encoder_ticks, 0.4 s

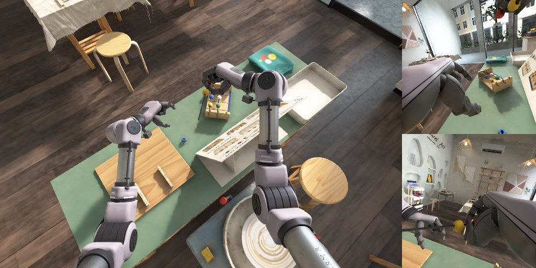R joints 38 -6 81 54 -74 -26, 656 -18 323, 5 66 -75, 69 52 50, 0, tips 15 38 108, 21 50 110, 5 44 70, -11 40 61, -27 39 55. L joints 20 0 83 44 -53 -19, 635 131 162, 21 -54 -81, -90 21 -38, 39, tips 15 -9 125, 24 -83 126, 5 -43 74, -11 -40 66, -27 -38 59. Torso joints 605. Base. Head 0 65. Camera 221 0 857, 43 0 -90, 0 -100 0
2478,1978,2969,2662,1201,1758,0,15,38,108,21,50,110,5,44,70,-11,40,61,-27,39,55,2277,2051,2996,2551,1441,1834,39,15,-9,125,24,-83,126,5,-43,74,-11,-40,66,-27,-38,59,605,0,0,2048,2048,2783

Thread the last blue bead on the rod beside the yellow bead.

2478,1978,2969,2663,1201,1758,0,16,42,106,21,46,107,5,44,69,-11,40,61,-27,39,55,2294,1986,2910,2396,1341,1922,40,15,-9,125,24,-83,126,5,-43,74,-11,-40,66,-27,-38,59,605,0,0,2048,2049,2783
